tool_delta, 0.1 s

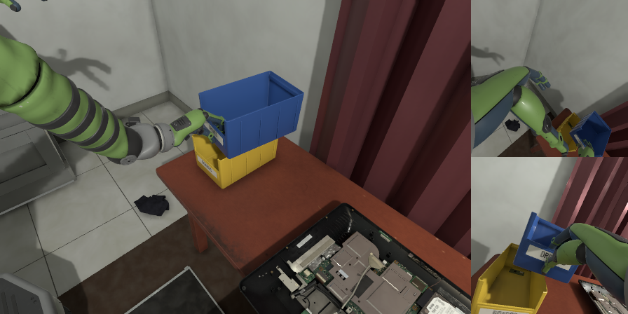R -66 478 597, 46 76 45, 70 -63 35, 4, tips 15 32 146, 23 51 143, 5 51 143. L -407 146 622, 81 58 10, 17 -6 -98, 118, tips 15 27 141, 23 -110 144, 6 -110 144. Camera 669, -1 68 73, 100 1 0

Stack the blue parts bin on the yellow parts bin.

R541482515498499500496t502519498i498491496m500496498 L500500500500500500500
